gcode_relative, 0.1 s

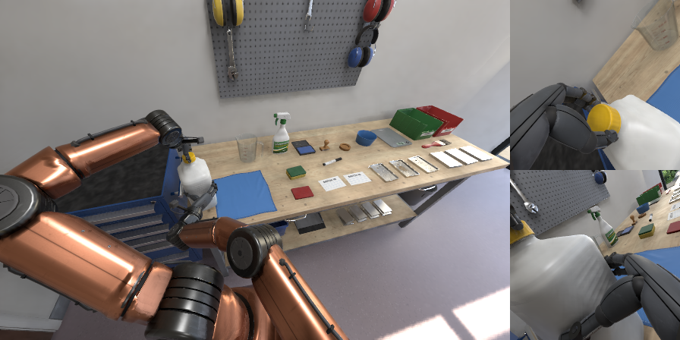R 321 478 147, 50 86 -14, 86 -50 0, 81, tips 12 -19 99, 18 99 98, 4 100 99, -10 99 97. L 354 527 271, 1 -1 -100, -69 -72 0, 40, tips 15 -15 104, 19 -67 105, 5 -68 105, -8 -36 47. Camera 50 42 698, 61 37 -70, 52 -86 0

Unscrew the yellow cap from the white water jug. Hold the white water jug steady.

T2 G91 G1 X0.1 Y0.3 Z-0.5 A-0.1 B0.3 C11.7 S25.1
